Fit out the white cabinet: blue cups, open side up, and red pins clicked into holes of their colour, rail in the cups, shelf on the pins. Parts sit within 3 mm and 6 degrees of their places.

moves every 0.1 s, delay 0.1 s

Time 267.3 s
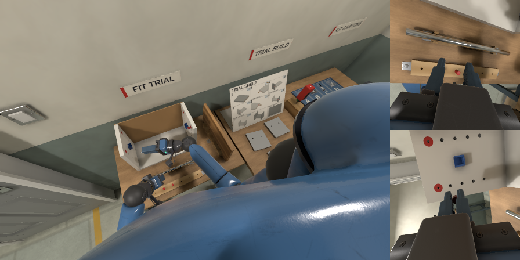C559 R434674322402518494517598508010e545651266 L456696290510590542588472539036e443643186

R480485501495500511500 L505518489494500513500
R486490500496500507500 L505515491495500511500
R493496499498500503500 L504512493496500509500
R497498499 L502508496497500506500
hold
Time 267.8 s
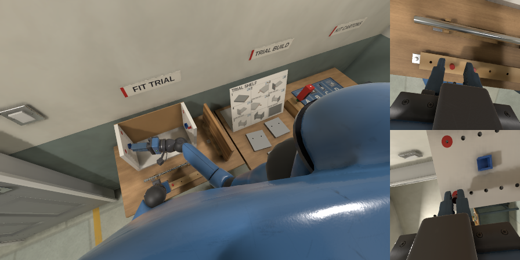C559 R424667322400500493500600500010e539650271 L458705284488594532591497540036e433645192

L501500499
hold
L500500500
hold
hold
R501501500
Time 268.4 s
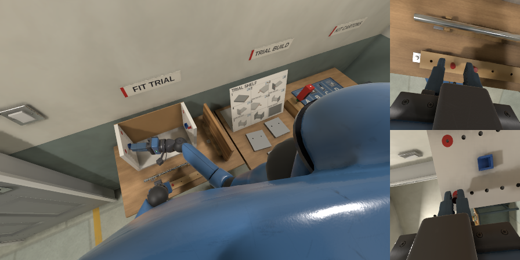C559 R424667322400500493500600500010e539650271 L458706284487594531591500540036e433645193

hold
R501500500
hold
hold
R494500497
R489500495501499501500
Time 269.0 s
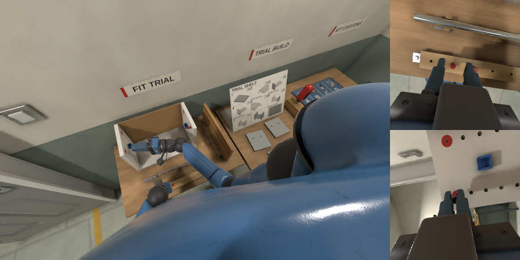C559 R424667322400500493500600500010e539650271 L458706284487594531591500540036e433645193

R489499495
R493500497500500500500
R497501498
hold
R499500499
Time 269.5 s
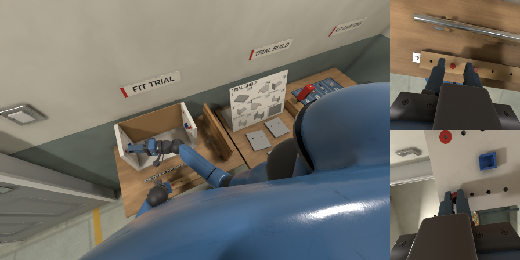C559 R420667320400500493500600500010e537650272 L458706284487594531591500540036e433645193

R498500500
R496500499
R494499498
hold
hold
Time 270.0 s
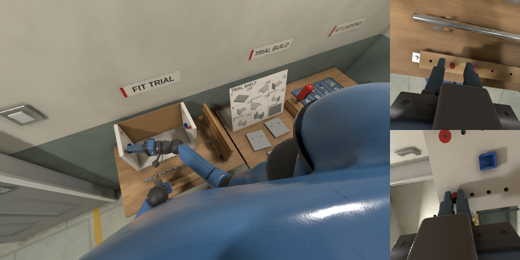C559 R419667319400500493500600500010e537650273 L458706284487594531591500540036e433645193

hold
R493499497
R489500495
R488500495
R490500496
R490500496
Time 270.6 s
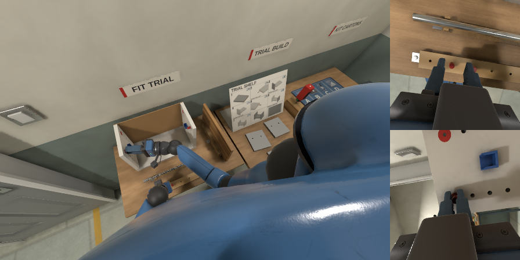C559 R417668319400500493499600500010e535650273 L458706284486594531591500540036e432645193

L498501499
R494500497 L497506498
R497500499 L496511498
R500500500 L497515498
R501500501 L499516499
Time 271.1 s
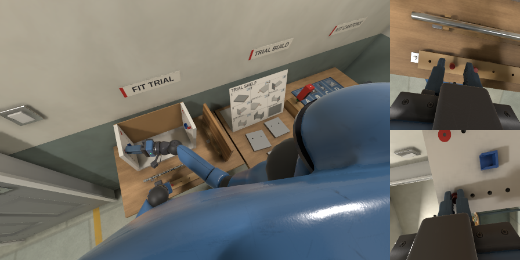C559 R418667319400500493500600500010e536650273 L458709283486594531591500540036e432645193

R502500501 L500514499500500501500
L500511500
L501506500
hold
hold
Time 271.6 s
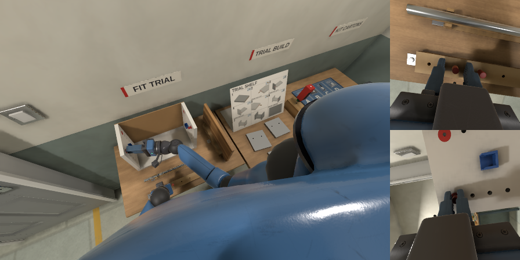C559 R419667319400500492500600501010e537650273 L458715283486594531591500540036e433645194

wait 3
L501499501
hold
hold
L501500500
hold
R503500501500500500526 L501500500500500500464
hold
hold
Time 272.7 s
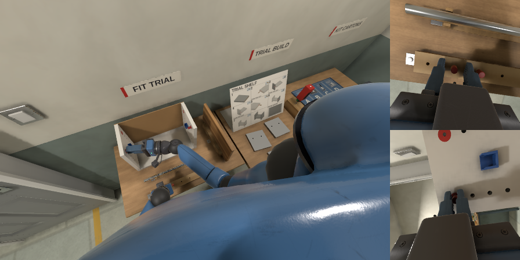C559 R419667319400500492500600501010e537650273 L459715283486594531591500540036e433645194

hold
hold
hold
L500499500
R502499501 L500497500
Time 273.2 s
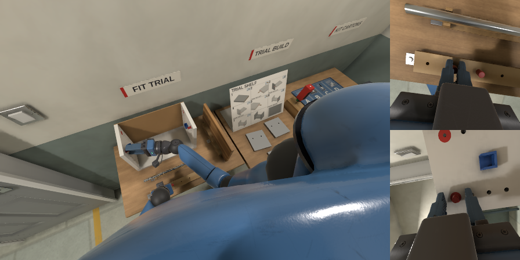C559 R419668319400500492500600501036e537650273 L458715283486594531591500540010e433645194

R506499503 L500493500
R510500504 L500488500
R513500504 L500484501500500499500
R519502504502500497500 L498482506502500496500
R526504502504499494500 L495482511504500493500
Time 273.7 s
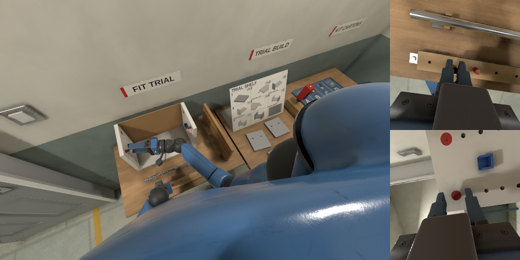C559 R424668321400500492500600501036e539650272 L458709284488594532592499540010e433645193

R532506500507498492500 L494482517505499490500
R536509498508497490500 L494482523506499487500
R540511497509496489500 L493481529508499485500
R542512496511496488500 L493481532508499484500
R541513493512496486500 L494481536508500483500
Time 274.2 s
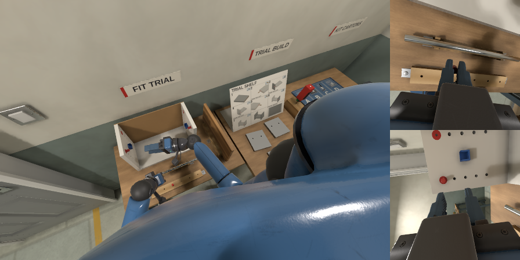C559 R443672321403519489518597516036e546651264 L455699296509590542587473540010e443645191

R540513490512496485500 L496481540509500483500
R538514488512495486500 L499481543509499483500
R535514486512495486500 L503481546508499483500
R529515484511495485500 L508480548508499482500
R523517483511495485500 L513480549508499482500
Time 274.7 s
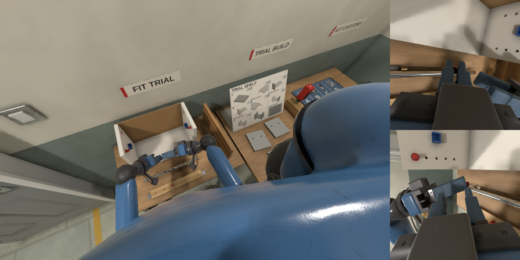C559 R465680315413547489540583539036e553649252 L455689319536575556573440534010e450649206

R518518482512495486500 L517480549508499483500
R514518481512495486500 L520479548508499483500
R509519481512496485500 L522480547508500483500
R506519482511496485500 L523481546508500483500
R503518482511495486500 L522482543508500482500
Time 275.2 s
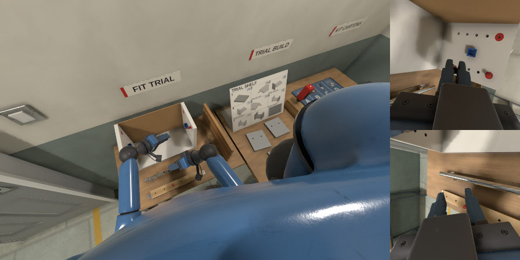C559 R472690305430571496556558559036e561647244 L464678346556551566549416524010e446651227

R500518482511495485500 L521483540508500482500
R498518483511495485500 L519485537508501483500
R497517484511495486500 L517487534508501483500
R496516485510495486500 L513490528508501484500
R495514486510496486500 L509492523507501485500
